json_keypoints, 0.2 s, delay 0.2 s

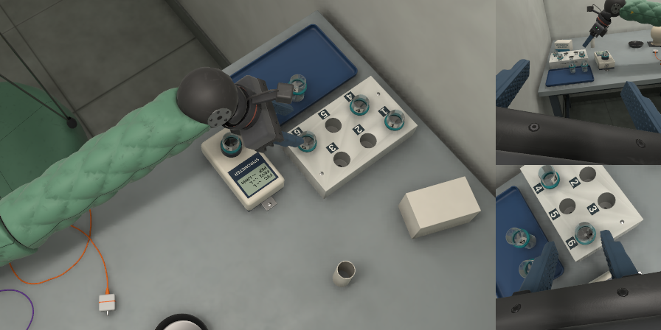R 857 -211 120, 60 20 -77, 32 -95 1, 52. L 548 268 265, 59 -80 -7, -78 -54 -31, 110. Camera 829 -683 1076, -4 38 -92, 100 7 -1
{"right": {"points": [784.7, -234.7, 212.6, 845.2, -176.6, 119.6, 868.5, -244.6, 120.1]}, "left": {"points": [477.5, 364.5, 273.4, 497.7, 232.7, 244.4, 599.0, 303.3, 285.2]}}

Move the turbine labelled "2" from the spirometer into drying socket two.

{"right": {"points": [702.8, -245.7, 217.3, 763.2, -187.4, 124.4, 786.4, -255.5, 124.5]}, "left": {"points": [476.3, 364.2, 274.1, 496.6, 232.4, 245.1, 597.8, 303.1, 285.9]}}
